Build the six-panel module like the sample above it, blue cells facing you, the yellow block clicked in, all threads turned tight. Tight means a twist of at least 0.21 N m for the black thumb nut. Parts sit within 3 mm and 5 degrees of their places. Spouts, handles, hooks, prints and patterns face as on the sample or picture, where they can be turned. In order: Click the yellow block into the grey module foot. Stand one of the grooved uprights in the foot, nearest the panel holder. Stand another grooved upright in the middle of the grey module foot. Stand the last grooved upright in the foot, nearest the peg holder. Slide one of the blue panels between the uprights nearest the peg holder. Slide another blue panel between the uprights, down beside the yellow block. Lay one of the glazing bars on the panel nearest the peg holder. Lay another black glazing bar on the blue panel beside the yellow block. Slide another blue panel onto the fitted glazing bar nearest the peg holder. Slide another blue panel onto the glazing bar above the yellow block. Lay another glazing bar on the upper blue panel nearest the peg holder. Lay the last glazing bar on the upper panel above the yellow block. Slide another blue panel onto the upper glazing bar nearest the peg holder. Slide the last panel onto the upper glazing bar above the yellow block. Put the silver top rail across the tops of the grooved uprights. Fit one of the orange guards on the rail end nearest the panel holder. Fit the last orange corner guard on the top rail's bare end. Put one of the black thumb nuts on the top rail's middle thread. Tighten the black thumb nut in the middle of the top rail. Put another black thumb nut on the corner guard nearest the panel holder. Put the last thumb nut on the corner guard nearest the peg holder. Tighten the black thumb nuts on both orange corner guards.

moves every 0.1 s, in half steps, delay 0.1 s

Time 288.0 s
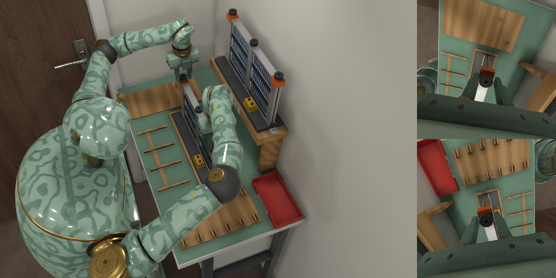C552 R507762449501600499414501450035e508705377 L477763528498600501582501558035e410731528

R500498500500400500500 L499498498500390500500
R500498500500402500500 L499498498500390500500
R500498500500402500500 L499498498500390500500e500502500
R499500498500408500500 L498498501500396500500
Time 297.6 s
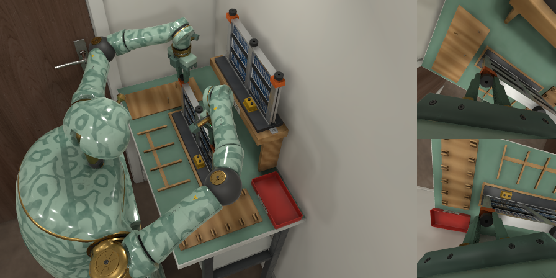C552 R507762449501600499441501581027e509708377 L477763529498600501552501415027e408727528

R500498500502598499500e506516499 L503498501500610500500
R500498500500600500500 L502498499502612499500
R500498500501598502500 L502498499502610499500
R500498500502598499500 L502498499500610500500
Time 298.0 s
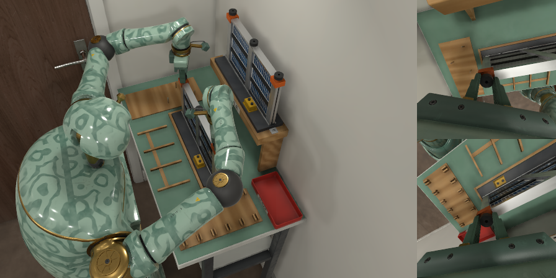C552 R507762449501600499509501600027e510711377 L477763529499600501475501403027e408726528

R501498502500600500500 L502498499500612500500
R500498500500600500500 L501496497500612500500
R500498500502598499500 L501496497500610500500
R500498500502598499500 L501496497500608500500
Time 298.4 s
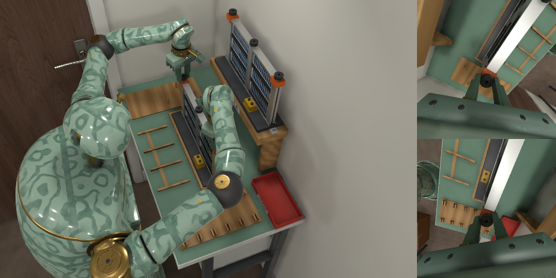C552 R507762449501600499573500569027e511713377 L477763529499600501413500451027e407725527

R500498500502600499500 L500496496500610500500
R500498500502600499500 L500494496500612500500
R500498500502578499510 L500494496500588500510
R500498500502538499508 L500494496500544500508
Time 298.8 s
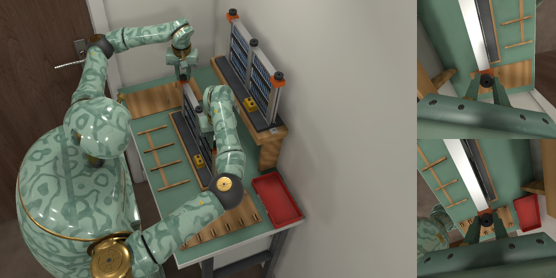C552 R507762449500600499600500508037e511715377 L477763529499600501403499523037e407724527

R500500500500510500500
hold
R500500500500478500500 L498500501500476500500
R499498498502442499500 L498500501500434500500e501494502
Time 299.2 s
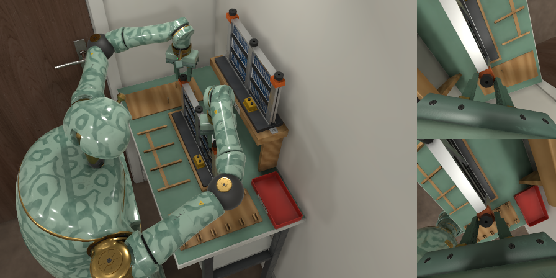C552 R507762449500600499600500509035e511715377 L477763529499600501402499522035e407724527

R499498498502414499500 L499500498500404500500
R497498499500404500500 L499498498500394500500
R497498499500406500500 L500500500500394500500
R498498501500406500500 L500500500500392500500
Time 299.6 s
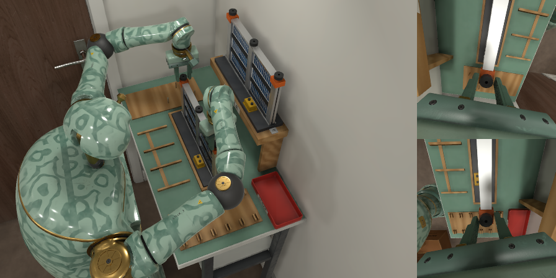C552 R507762449500600500573500568035e511713377 L477763529499600501413499451035e408724527

R500500500500404500500e498496501 L499500498502392499500
R499500498500404500500 L498500501502392499500
R499498498500404500500 L498500501499392498500
R499498498499404498500 L499500498499392498500
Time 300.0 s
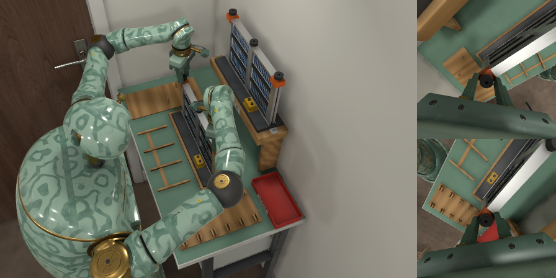C552 R507762449500600499513501599035e510711377 L477763529499600501473501404035e408725528

R497498499500404500500 L499498498500392500500
R497498499500406500500 L499498498500394500500
R500498500502406499500 L500500500500394500500
R500498500500404500500 L499500498500392500500
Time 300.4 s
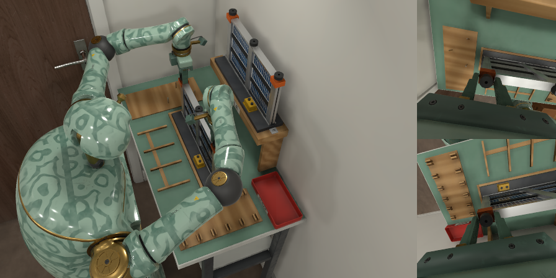C552 R507762449501600499446501584035e509708377 L477763529499600501549501413035e408727528

R499500498500404500500 L499498498500392500500
R499500498500404500500 L499498498500394500500
R499498498500406500500 L499500498500392500500
R499498498500406500500 L500500500500392500500
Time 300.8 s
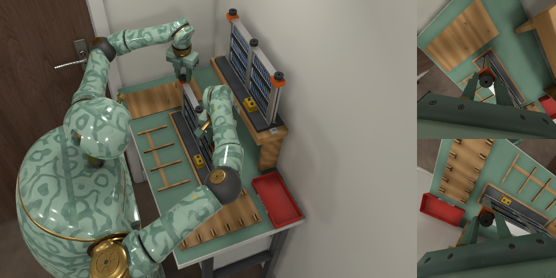C552 R507762449501600499405501530035e509706377 L477763528499600501596501473035e409728528

R500498500500404500500 L500498500500392500500
R500498500500404500500 L499498498500394500500e500500500
R499498498500406500500 L499498498500394500500
R499500498500406500500 L497498499500394500500
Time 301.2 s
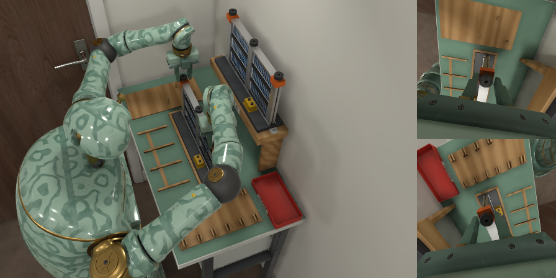C552 R507762449501600499408501461035e508705377 L477763528499600500587501549035e409729528

R499500498500406500500 L497500499500392500500
R500498500500406500500 L500500500500394500500
R500498500500426500500 L500498500500416500500
R499500498500462500500 L499498498500458500500
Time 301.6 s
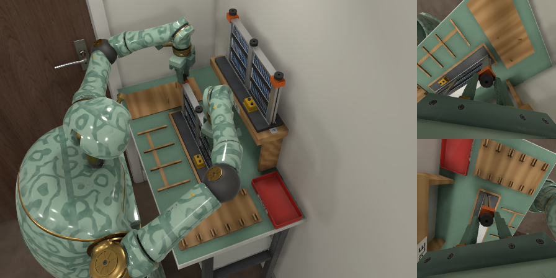C552 R507762449501600499449500414035e508704377 L477763529499600500533500594035e409730528

R499500498
hold
hold
R500498500500500500465 L500498500500500500465
hold
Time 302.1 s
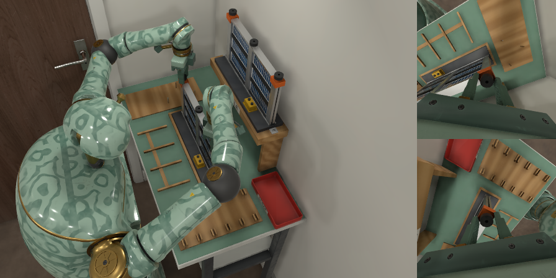C552 R507762449501600499453500412035e508704377 L477763528499600500528500596035e410730528

hold
hold
R500498500500522500500e504508498 L499500498500524500500
R497498499500558500500 L499500498500566500500
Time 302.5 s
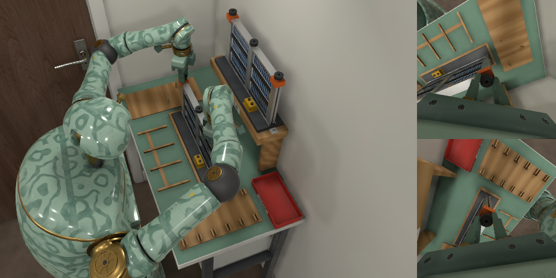C552 R507762449501600499452500412025e508704377 L477763529499600500529500596027e410730528

R497498499500586500500 L499500498500596500500
R498498501502596499500 L499500498500606500500
R498498501502594499500 L499500498500606500500
R498498501502594499500 L500500500500608500500
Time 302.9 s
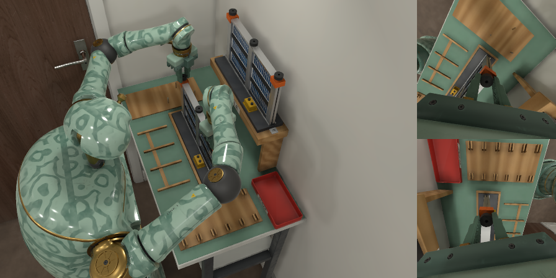C552 R507762449501600499410500455025e508705377 L477763528499600500583501556027e409729528

R498498501500594500500 L500500500500608500500
R498498501500596500500 L500500500500610500500
R498498501500596500500 L500500500500608500500
R498498501500596500500 L500500500500608500500
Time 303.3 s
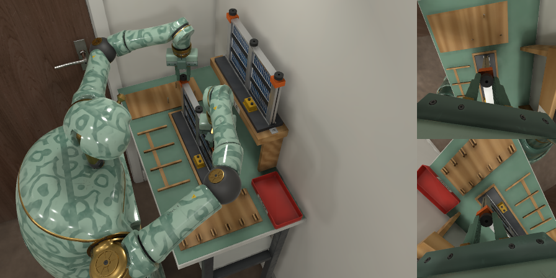C552 R507762449501600499403501523025e509706377 L477763528499600500598501480027e408728528

R498498501502596499500e505514502 L501500502500606500500
R498498501502596499500 L501500502500608500500
R498498501500594500500 L503500501502608499500
R498498501500594500500 L503500501502608499500
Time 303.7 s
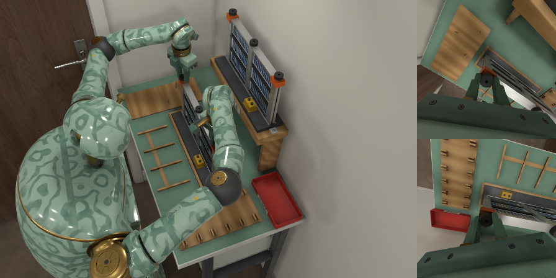C552 R507762449501600499440501580025e510709377 L477763528499600500556501417027e408726528

R498498501500596500500 L502498499502606499500
R498498501500596500500 L502498499502606499500
R500498500500596500500 L502498499500608500500
R500498500500594500500 L502498499500608500500
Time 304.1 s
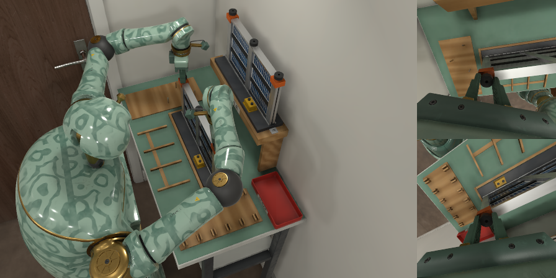C552 R507762449501600499506501600025e510710377 L477763529499600501481500402027e408726528

R500498500502594499500 L502498499502608499500
R500498500502594499500 L501496497500608500500
R500498500502596499500 L501496497500608500500
R500498500502596499500 L501496497500606500500
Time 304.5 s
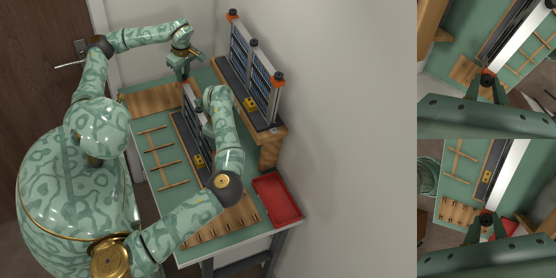C552 R507762449500600499569500573025e511712377 L477763529499600501417499445027e407725527

R500498500502594499500e504520500 L501496497500606500500
R500498500502594499500 L500496496500608500500
R502498499502574499510 L500496496500584500510
R500498500502538499500 L500496496500542500508
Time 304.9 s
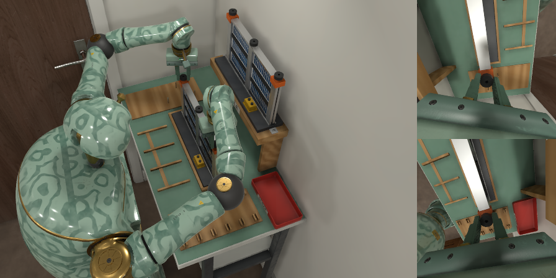C552 R507762449500600499599500513026e511716377 L477763529499600501402499518027e407724527

hold
hold
R500500500500478500500 L498498501500476500500
R499500498500442500500 L498498501500434500500
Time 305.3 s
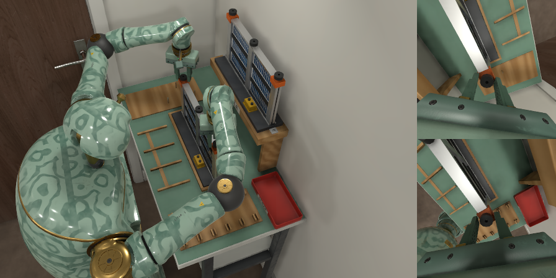C552 R507762449501600500600499505035e511716377 L477763528499600501404499526035e407724527

R499498498500414500500 L499500498500404500500e498498501
R500498500500406500500 L500500500502394499500
R498498501499404498500 L500498500502392499500
R497500499500406500500 L497500499499394498500
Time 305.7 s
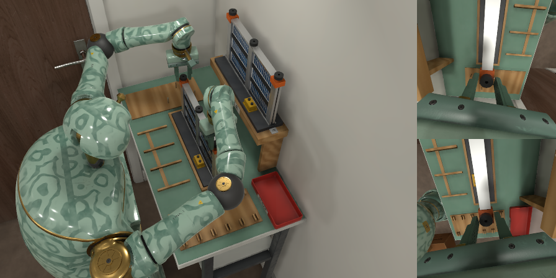C552 R507762449500600500579500561035e511713377 L477763529499600501409499460035e408724527

R499498498500404500500 L500500500499394498500
R499498498500404500500 L500500500500394500500
R499498498500404500500 L499500498500392500500
R498498501500406500500 L499500498500392500500
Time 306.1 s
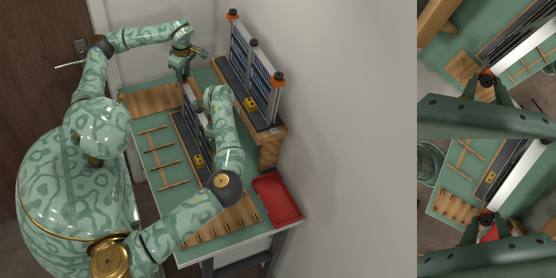C552 R507762449500600499521501598035e510710377 L477763529499600501463500407035e408725528

R498498501500406500500 L500498500500394500500
R499500498500404500500 L500498500500392500500
R499500498500404500500 L499500498500392500500
R499498498500406500500 L499500498502394499500
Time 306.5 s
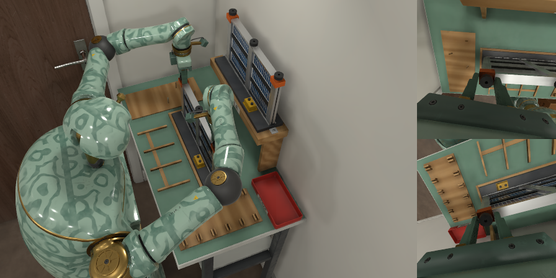C552 R507762449500600499454501589035e509708377 L477763529499600500540501408035e408727528

R499498498502404499500e503500497 L499498498502392499500
R499498498502404499500 L499498498500392500500
R499500498500406500500 L499498498500392500500e498498501
R500498500500406500500 L498500501500394500500
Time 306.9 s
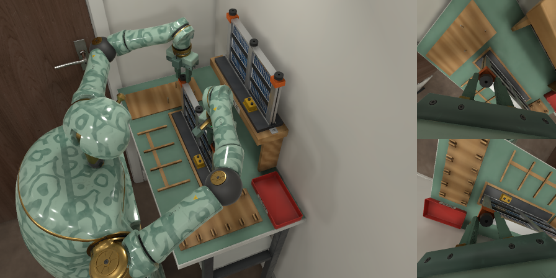C552 R507762449501600500407501538035e509707376 L477763528498600501593502464035e409727528

R500498500500406500500 L498498501500394500500
R499498498500404500500 L499498498500392500500
R499500498500404500500 L499498498500392500500
R499498498500406500500 L499498498500394500500
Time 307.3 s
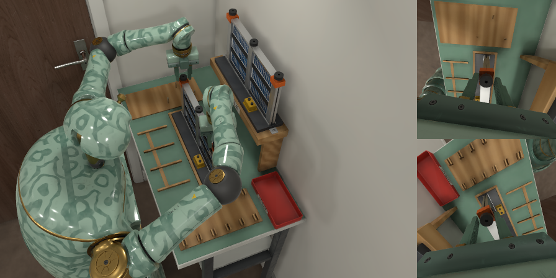C552 R507762449501600499402501478035e509706376 L477763529498600501595501531035e409728528

R500498500500404500500 L499498498500392500500
R498500501500404500500 L499500498500392500500
R500500500500426500500 L500500500500416500500
R499498498500462500500 L500500500500458500500
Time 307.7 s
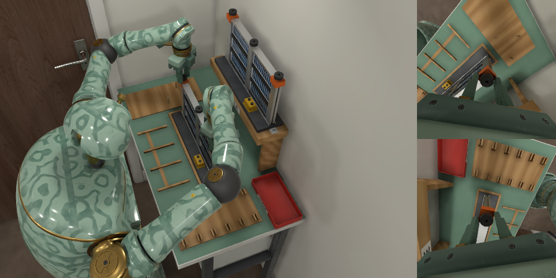C552 R507762449501600500439500421035e508704376 L477763528498600500545500589035e409730528

hold
hold
hold
R500500500500500500465 L497498499500500500466
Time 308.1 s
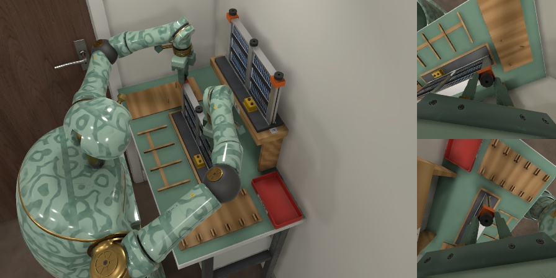C552 R507762449501600500453500411035e508704376 L477763528498600500528500596035e410730528

hold
hold
L499498498
R499498498500522500500 L499498498500524500500
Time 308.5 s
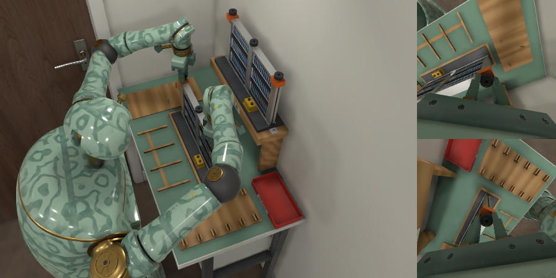C552 R507762449500600500454500411026e508704376 L477763529498600500528500596026e410730528

R499498498500558500500 L499498498500566500500
R497498499500586500500 L499498498500596500500
R498498501500594500500 L499498498500606500500
R498498501500596500500 L500498500500606500500
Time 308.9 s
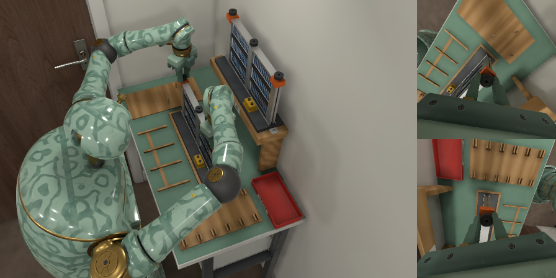C552 R507762449501600499415500448026e508705376 L477763528498600501577501563026e409729528

R498498501500594500500 L500498500500606500500
R498498501500596500500e503512503 L500498500500608500500
R498498501500596500500 L500498500500608500500
R498498501500596500500 L500498500500608500500
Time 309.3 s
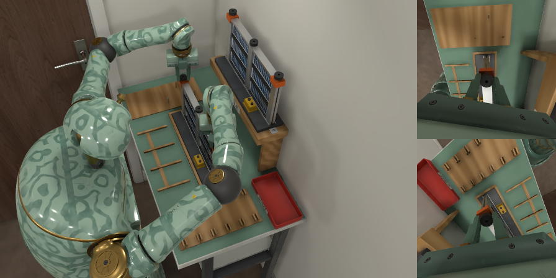C552 R507762449501600499401501514026e509706377 L477763528499600501600501491026e408728528

R498498501500596500500 L500500500500608500500
R498498501500594500500 L501498502500606500500
R498498501500596500500 L501498502500608500500
R498498501500596500500 L501498502500608500500
